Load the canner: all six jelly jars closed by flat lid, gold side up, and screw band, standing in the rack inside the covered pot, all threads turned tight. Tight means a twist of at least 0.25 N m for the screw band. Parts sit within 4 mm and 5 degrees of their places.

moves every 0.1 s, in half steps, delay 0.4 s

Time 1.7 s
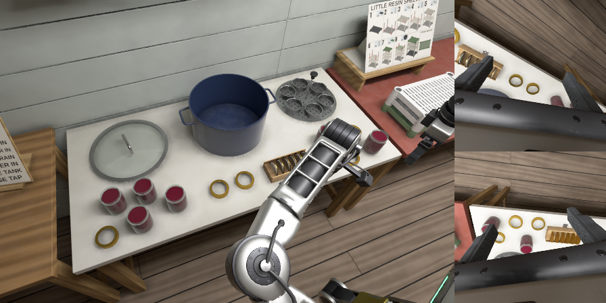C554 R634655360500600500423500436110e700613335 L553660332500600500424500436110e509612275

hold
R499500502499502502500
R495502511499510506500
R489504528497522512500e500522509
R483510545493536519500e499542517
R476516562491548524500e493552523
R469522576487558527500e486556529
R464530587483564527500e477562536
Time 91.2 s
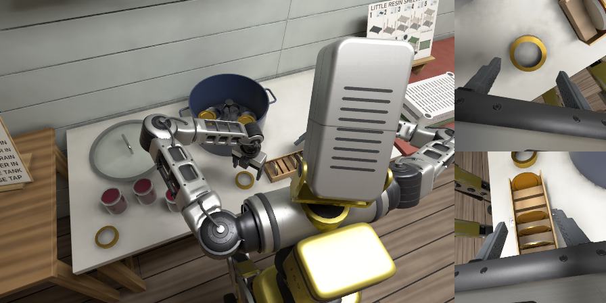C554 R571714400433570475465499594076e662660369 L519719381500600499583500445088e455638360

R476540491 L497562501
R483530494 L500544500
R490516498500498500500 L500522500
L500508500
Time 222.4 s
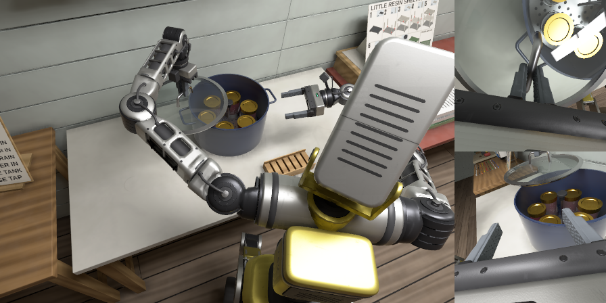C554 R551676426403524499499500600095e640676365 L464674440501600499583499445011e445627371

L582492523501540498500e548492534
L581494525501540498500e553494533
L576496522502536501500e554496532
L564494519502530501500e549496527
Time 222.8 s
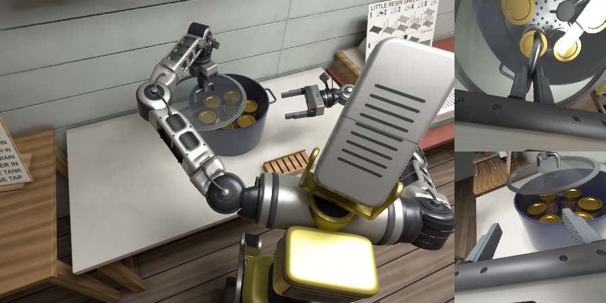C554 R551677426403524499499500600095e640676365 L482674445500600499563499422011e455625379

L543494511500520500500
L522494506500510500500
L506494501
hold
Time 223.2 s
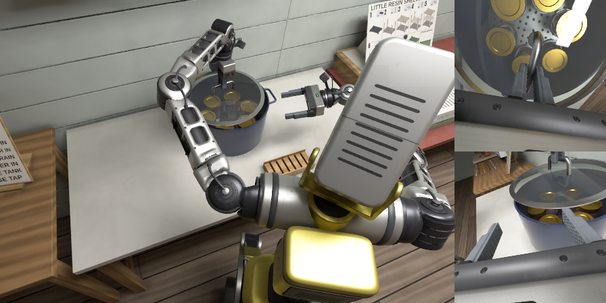C554 R551677426403524499499500600095e640676365 L499674450500600500539499408011e466625386

hold
hold
hold
hold
L501492498
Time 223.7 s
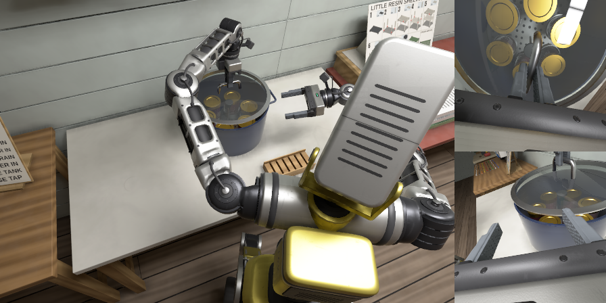C554 R551677426403524499499500600095e640676365 L502674451500600499535499406011e469625387

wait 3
L501496498
L501502498
L500512496
L500520496500502500500
L501524498
L500524500
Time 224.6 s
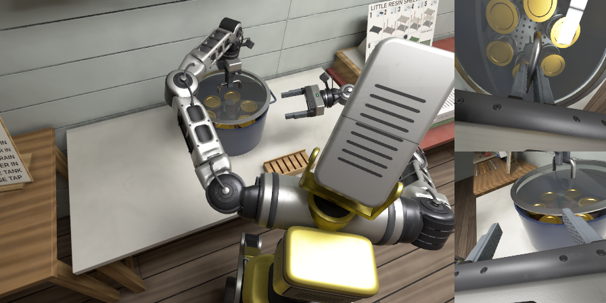C554 R551677426403524499499500600095e640676365 L502674451500600500535499406011e468625387

L500514500
L501504498
hold
hold
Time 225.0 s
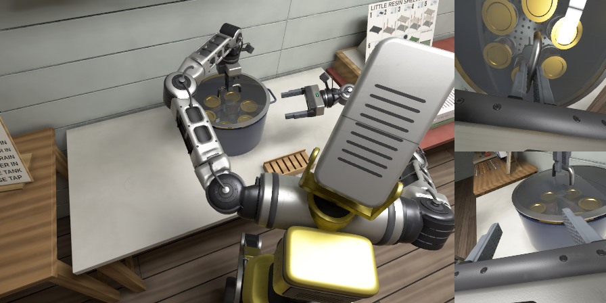C554 R551677426403524499499500600095e640676365 L502680450500600499534499406011e467627387

hold
L500504500500500500533
hold
L498502499
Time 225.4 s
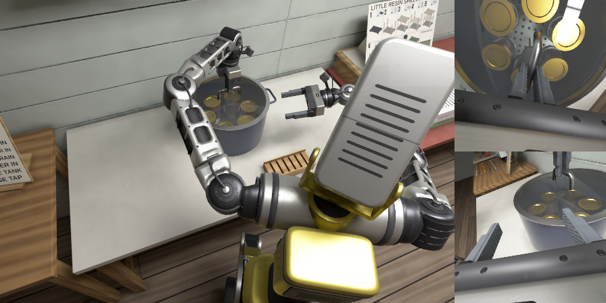C554 R551676425403524499499500600095e640676365 L502681450500600500534500406012e467628387

L498498499
L500486500
L502470496
L499442484
L494418466
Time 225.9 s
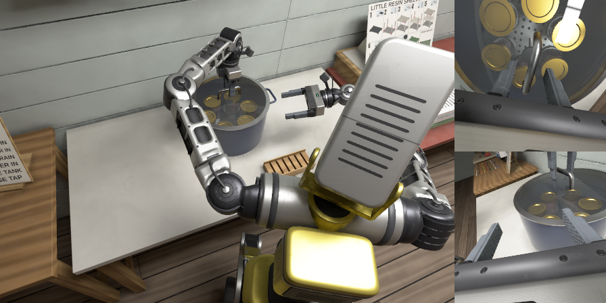C554 R551676425403524499499500600095e640676365 L502682450500600500534500406045e467628387

L488418435
L486436407e435470445
L484466398e430484441
L485494405
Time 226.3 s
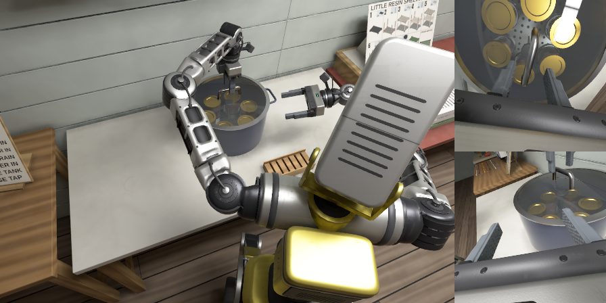C554 R551677426403524499499500600095e640676365 L501672448500600500534500406045e465623384

L490516436
L496522467
L498516486
hold
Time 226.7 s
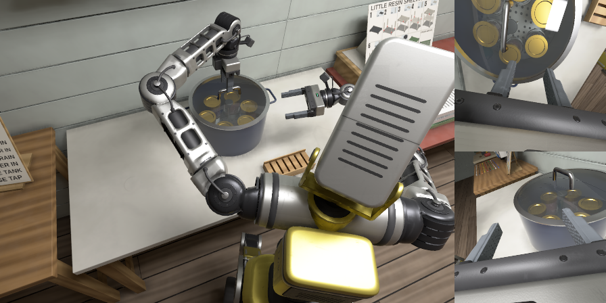C554 R551676425403524499499500600095e640676365 L498661428500600501534501406045e451620373

L500502500
hold
hold
hold
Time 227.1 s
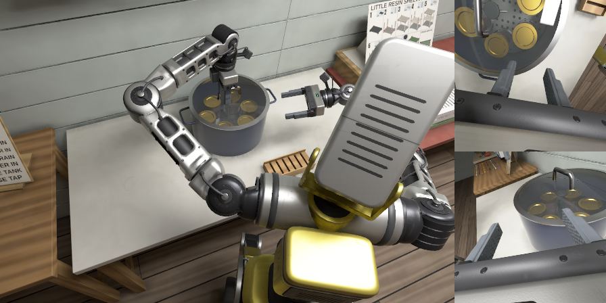C554 R551676425403524499499500600095e640676365 L497664422500600500534500406045e448621370

hold
L499502502
hold
hold
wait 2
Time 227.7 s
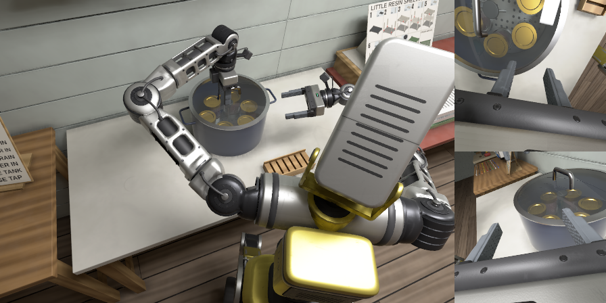C554 R551676425403524499499500600095e640676365 L497664422500600500534500406045e448621371

hold
hold
hold
hold
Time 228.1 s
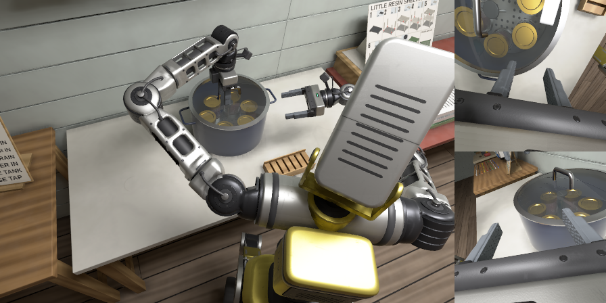C554 R551676425403524499499500600095e640676365 L497665422500600500534500406045e448621371

hold
hold
hold
hold
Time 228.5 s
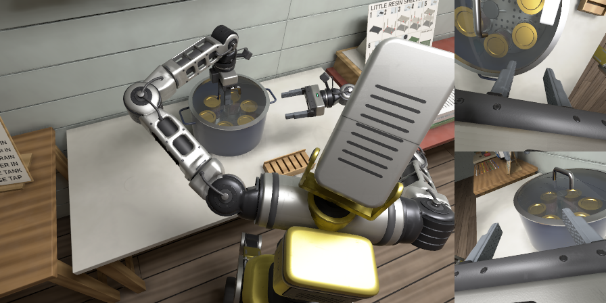C554 R551676425403524499499500600095e640676365 L497665422500600500534500406045e448621371

done
